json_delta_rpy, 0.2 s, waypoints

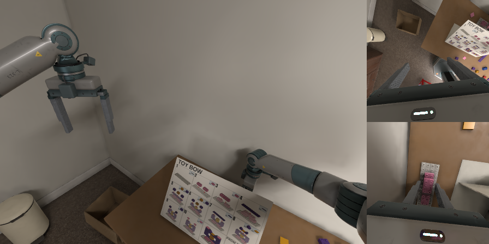R 700 -311 806, -1 0 -100, -83 56 1, 48. L 599 313 1279, 0 0 -100, 0 -100 0, 128. Base. Camera 148 2 1569, 86 1 -50, 2 -100 0

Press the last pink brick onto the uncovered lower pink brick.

{"right": {"position": {"x": -2.4, "y": -3.0, "z": 21.3}}, "left": {"position": {"x": -0.1, "y": 0.0, "z": 0.0}, "rotation": {"roll": 0.0, "pitch": -0.1, "yaw": 0.0}}}
